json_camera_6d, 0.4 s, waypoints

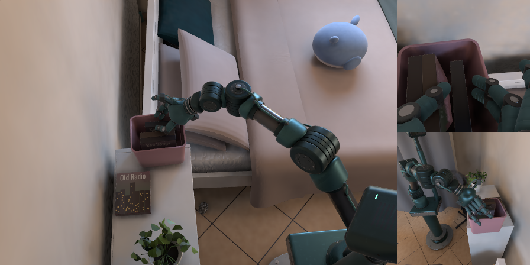R -140 -43 1281, -74 28 61, 5 -89 46, 30, tips 0 -29 144, 35 80 144, 12 19 147, -12 19 147, -35 79 144. Camera 1241, 0 -53 -85
{"arm": {"position": [-0.140, -0.043, 1.281], "rotation": [-0.676, -0.368, -0.639, 0.046, -0.885, 0.463], "gripper": 0.030, "thumb": [0.000, -0.029, 0.144], "index": [0.035, 0.080, 0.144], "middle": [0.012, 0.019, 0.147], "ring": [-0.012, 0.019, 0.147], "little": [-0.035, 0.079, 0.144]}}

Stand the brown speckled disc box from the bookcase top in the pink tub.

{"arm": {"position": [-0.138, -0.042, 1.241], "rotation": [-0.635, -0.384, -0.670, 0.032, -0.880, 0.474], "gripper": 0.031, "thumb": [0.000, -0.027, 0.144], "index": [0.035, 0.094, 0.136], "middle": [0.012, 0.022, 0.147], "ring": [-0.012, 0.023, 0.147], "little": [-0.035, 0.094, 0.136]}}
